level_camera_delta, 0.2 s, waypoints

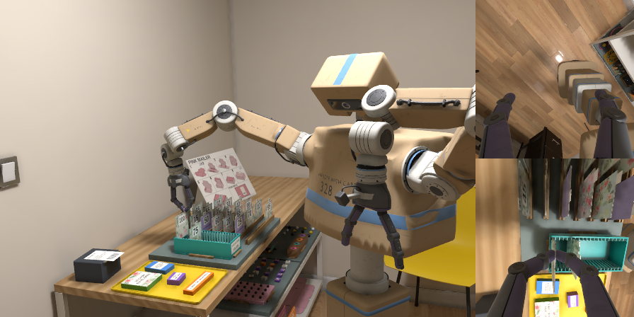R -229 486 1659, 12 99 9, 92 -8 -38, 0, tips 0 -5 144, 0 6 145. L 259 364 875, 0 100 0, -49 0 87, 126, tips 0 75 146, 0 -74 147. Base. Camera 659, -1 18 98, 100 5 0

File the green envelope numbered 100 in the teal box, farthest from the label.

R499522495503500499500t500522487i500467477 L500500500500500500500 B500500500
